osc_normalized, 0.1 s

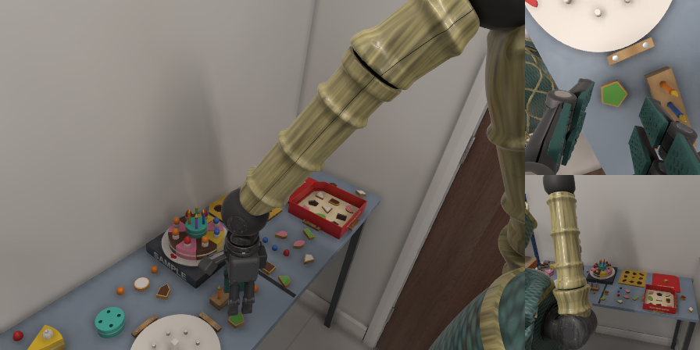R 540 8 92, 0 0 -100, 80 -60 0, 46. Base. Camera 224 387 714, 51 -67 -53, -75 -65 10

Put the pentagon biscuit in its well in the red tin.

[0.001, 0.002, -0.004, 0.000, 0.000, 0.000, 0.17, 0.000, 0.000, 0.000]
